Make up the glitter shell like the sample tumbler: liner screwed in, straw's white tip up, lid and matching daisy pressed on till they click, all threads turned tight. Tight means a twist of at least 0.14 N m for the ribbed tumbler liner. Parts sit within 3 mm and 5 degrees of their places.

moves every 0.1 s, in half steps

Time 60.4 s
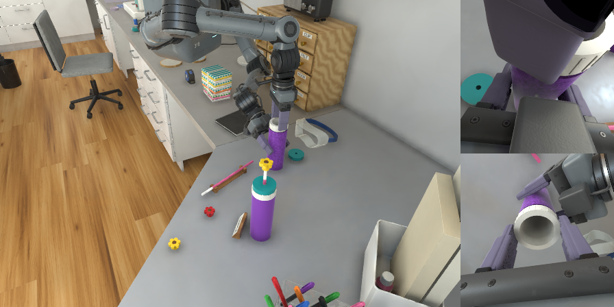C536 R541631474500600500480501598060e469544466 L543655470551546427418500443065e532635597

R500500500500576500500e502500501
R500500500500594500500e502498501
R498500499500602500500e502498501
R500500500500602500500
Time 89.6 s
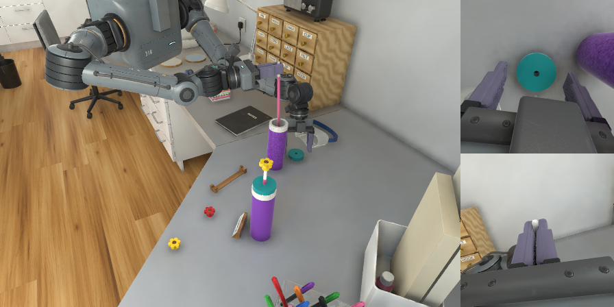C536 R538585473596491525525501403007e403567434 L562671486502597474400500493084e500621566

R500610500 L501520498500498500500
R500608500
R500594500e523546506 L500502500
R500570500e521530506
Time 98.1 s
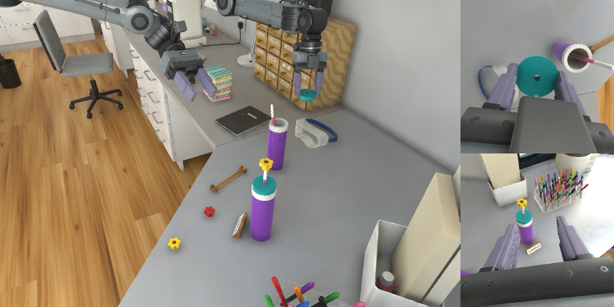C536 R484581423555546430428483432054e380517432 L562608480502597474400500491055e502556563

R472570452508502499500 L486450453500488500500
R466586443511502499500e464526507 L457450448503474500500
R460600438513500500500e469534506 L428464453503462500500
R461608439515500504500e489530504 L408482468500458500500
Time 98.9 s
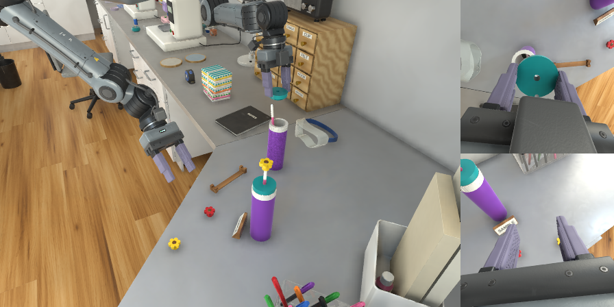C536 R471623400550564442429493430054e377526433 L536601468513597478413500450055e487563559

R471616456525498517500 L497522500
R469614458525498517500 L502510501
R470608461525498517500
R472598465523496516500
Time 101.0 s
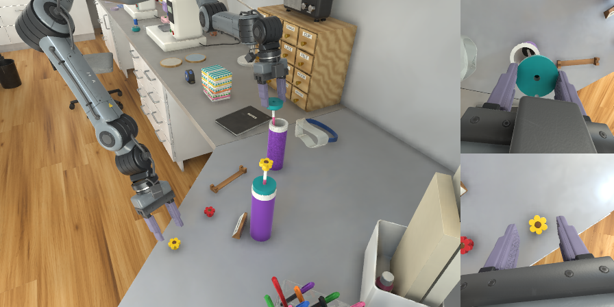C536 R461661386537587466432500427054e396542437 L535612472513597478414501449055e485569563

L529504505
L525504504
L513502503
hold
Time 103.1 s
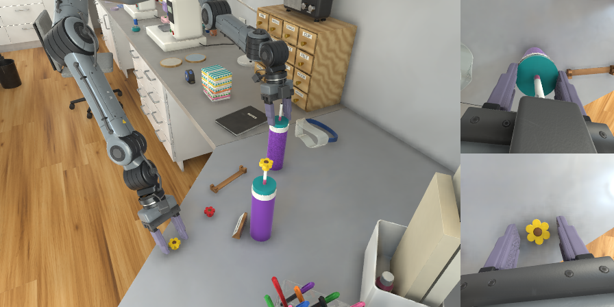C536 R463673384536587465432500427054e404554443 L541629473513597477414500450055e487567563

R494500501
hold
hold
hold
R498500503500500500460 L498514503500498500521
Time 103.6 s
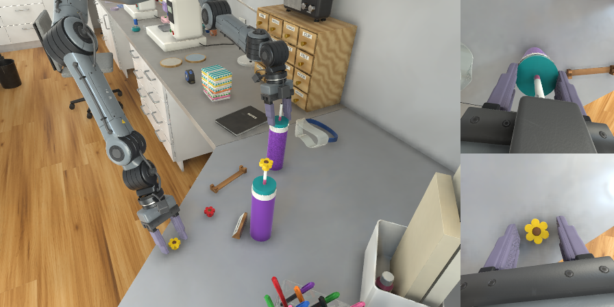C536 R463673384536587465432500427054e404554443 L541629473513597477414500450055e487567563

R498500503500500500460 L499504502
R496500502500500500460 L500500500
hold
hold
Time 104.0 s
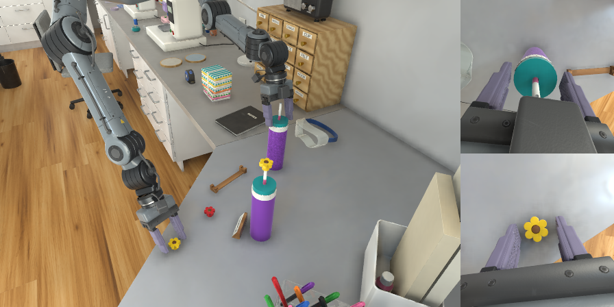C536 R462673384536587465431500427051e404553443 L541629473513597478414500449071e487567562

R503500500500500500460 L500496500
R502500501500500500469 L500484500
R500498500 L500468503
R498484499 L498448519
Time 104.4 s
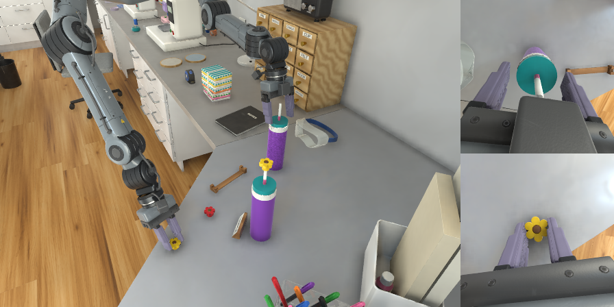C536 R462673385536587465432500427030e404553443 L541626473513596477414500449076e487568563

R502464501 L495436542
R507444511504496501500 L490442574
R518430522509494502500 L489458598
R540430547516488502500 L486492598
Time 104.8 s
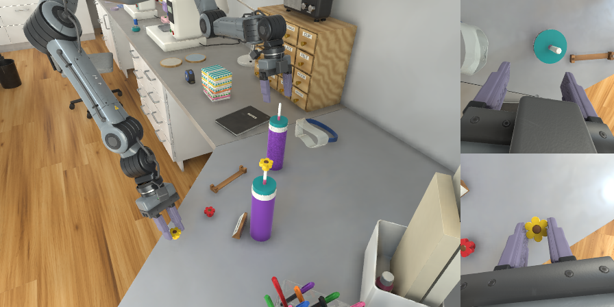C536 R464661387537588468433501426030e398543437 L539613488514596477414500449076e483580574

R560436573524480501500 L488522583
R573440585529476502500 L493534553
R576440588530474504500 L499530527
R576440591529472502500 L500518510
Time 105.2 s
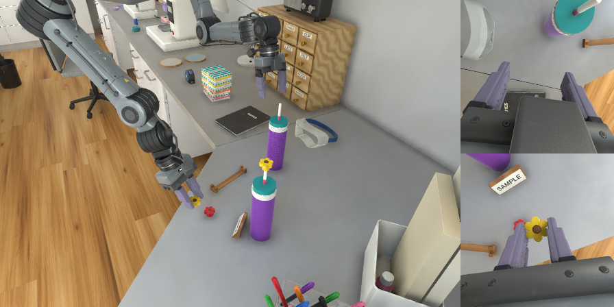C536 R479647404538592492446516417030e401533435 L537619500513596477414500449076e479588584

R576440591526470500500
R575440589521466499500
R575440589517462498500e552470508
R576438588509458495500e554466509
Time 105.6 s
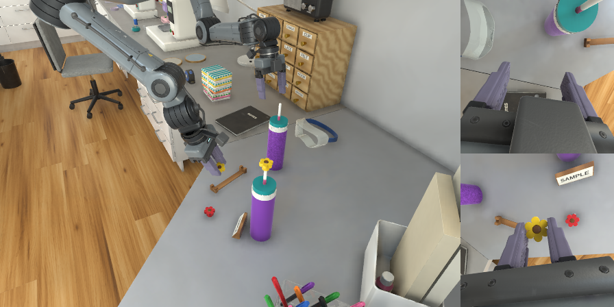C536 R495634424538591517469530410030e410527436 L537619501513596477414500449076e478588584

R574438584505456491500
R571440584499452489500
R574440584493448487500
R575438582486444482500
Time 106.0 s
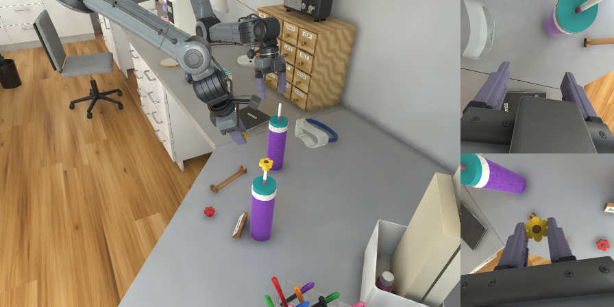C536 R511620443536588530506530405030e421520439 L537619501513597478414500449076e478588584

R574438581483442479500
R572440580480440480500 L500500500
R572442580479440478500
R567448573482446478500
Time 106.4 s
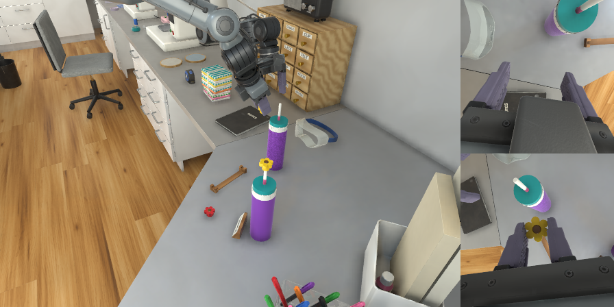C536 R527607461536587533552511415030e433512445 L537619501513597478414500449076e478588584

R556464562485454483500
R534494537490472490500
R514518514497490495500
R500520500
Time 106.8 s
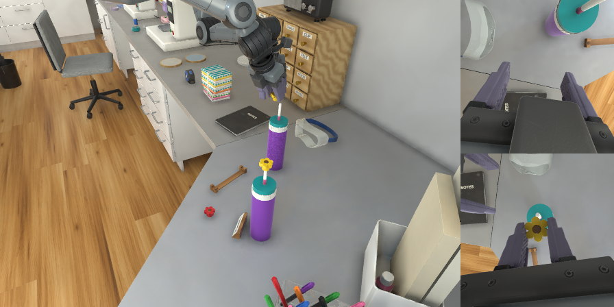C536 R536603469536587535570500429030e441510450 L538619501514597478414500449076e478588584

R498506499500500500500
hold
hold
hold
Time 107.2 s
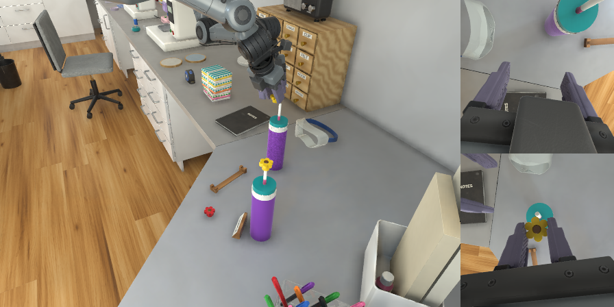C536 R536605469536587535570500429030e441511450 L537619501513597477414500449076e478588584

hold
R502500501
R503500500
hold
hold
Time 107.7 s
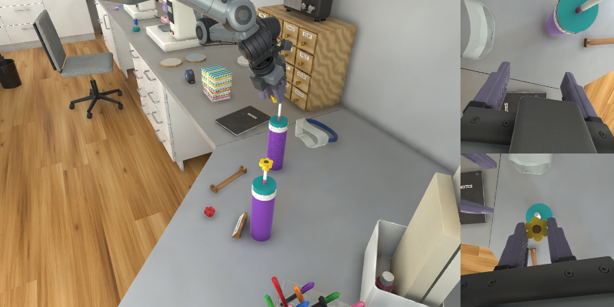C536 R536605469536587535570500429030e441511450 L537619501513597477414500449076e478588584

hold
R508506509
R518510519
R521514522
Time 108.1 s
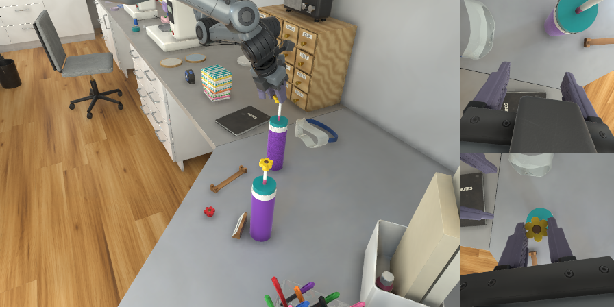C536 R538606471536587535570500429030e443512452 L537619501513597477414500449076e478588584

R518516516
R510518510
R503520502
R500520500
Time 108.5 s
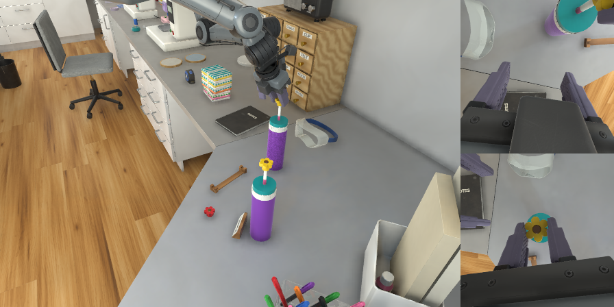C536 R540611474536587535570500429030e446515454 L537619501513597478414500449076e478588584

R500520500
R500520500
R496524499
R494524501499500502500
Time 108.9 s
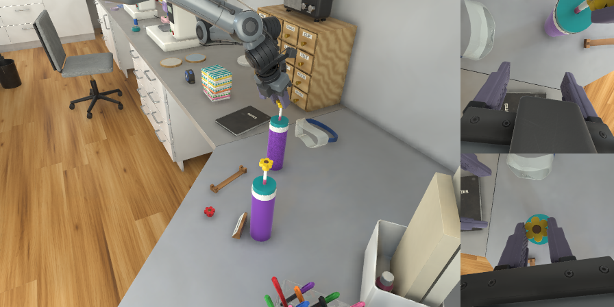C536 R541612473537586536570499429030e446517455 L538619500513596477414500449076e478588584

R492524501
hold
hold
R488530503
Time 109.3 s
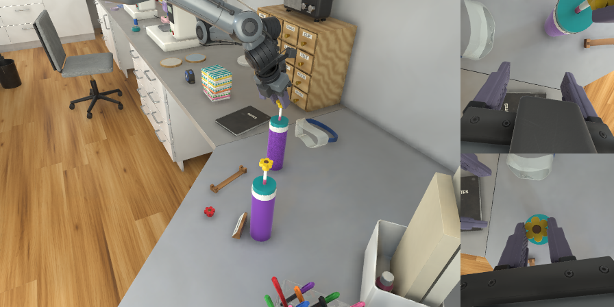C536 R541612473537586536571499429030e446517454 L538619500513596477414500449076e478588584

R483534505
hold
hold
hold
R493518502499500504526
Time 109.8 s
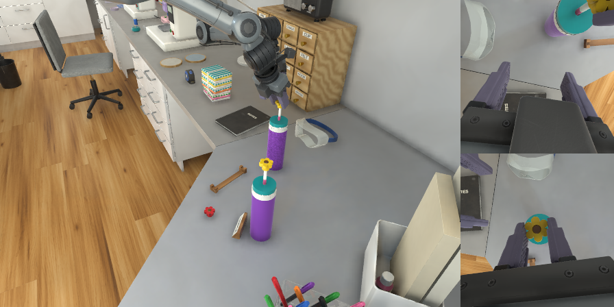C536 R540612473538585536570499429030e445517454 L538619500513596477414500449076e478588584

R497504500
R499502502498500503500
hold
hold
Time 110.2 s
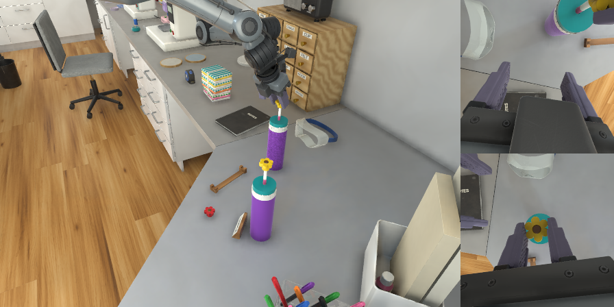C536 R540612474536586535571499429036e446517454 L537619501513596477414500449076e478588584

R500498500
R501486498
R498472499
R488454503
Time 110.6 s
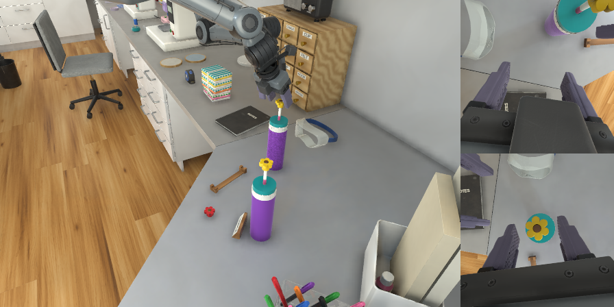C536 R540609473536586535571500429056e445515454 L537619501513596477414500449076e478588584

R473444509e469450475
R444450517
R420462524501500498500
R419472525
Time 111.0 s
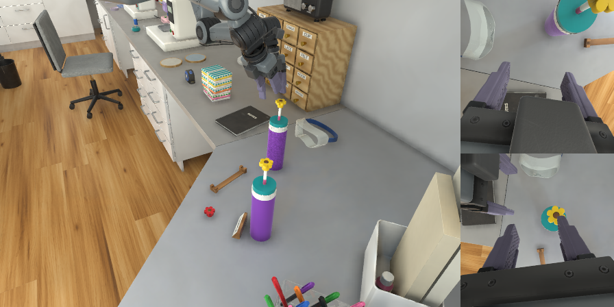C536 R529599477537586535570499429056e434505446 L537619501513596477414500449076e478588584

R430478524501500498500
R451484517501498498500
R469492511
R486496504
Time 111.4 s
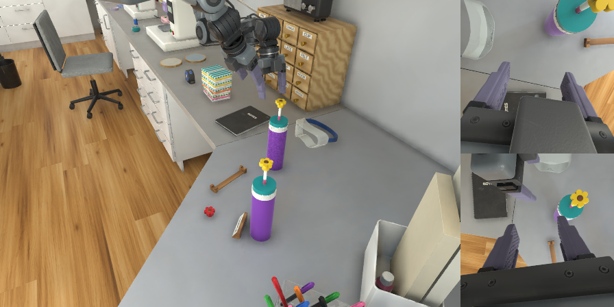C536 R518595480538586536571498429056e424502441 L537619501513597477414500449076e478588584

hold
R500500500
hold
hold
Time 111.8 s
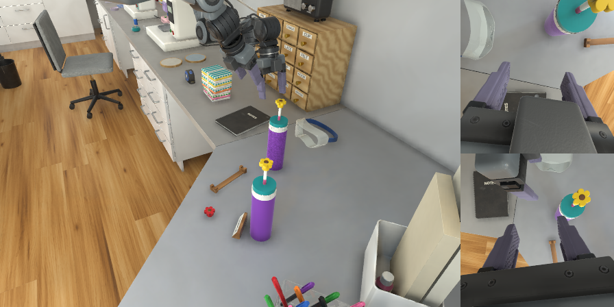C536 R517595481537586536571499429056e424502441 L537619501513597477414500449076e478588584

hold
hold
hold
hold
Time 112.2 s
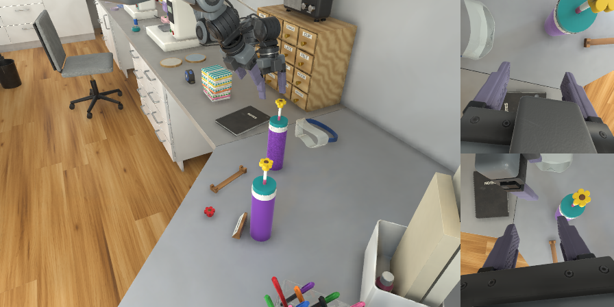C536 R517595481537586536571499429056e424502441 L537619501513597477414500449076e478588584

done
